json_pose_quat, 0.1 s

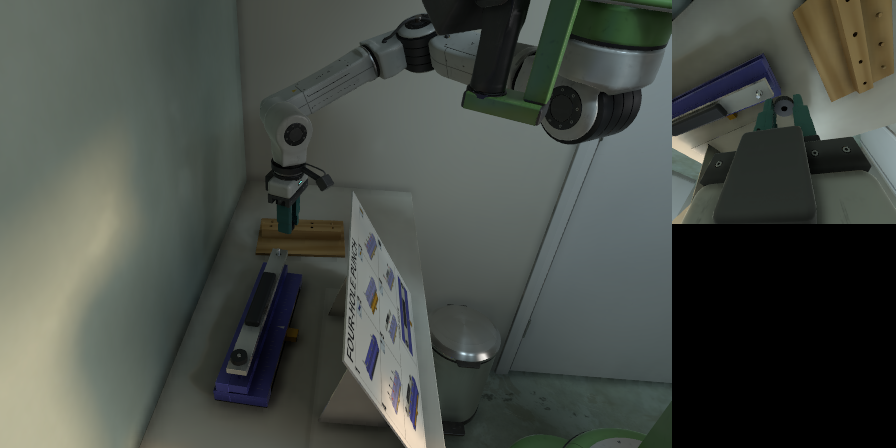R 811 111 150, 0 0 -100, 18 -98 0, 27. Base. Camera 303 832 769, 39 -72 -57, -86 -51 5
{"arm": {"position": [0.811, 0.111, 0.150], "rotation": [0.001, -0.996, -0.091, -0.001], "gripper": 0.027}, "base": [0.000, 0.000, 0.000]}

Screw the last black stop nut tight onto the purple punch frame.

{"arm": {"position": [0.808, 0.147, 0.154], "rotation": [0.001, -0.964, -0.267, -0.001], "gripper": 0.000}}
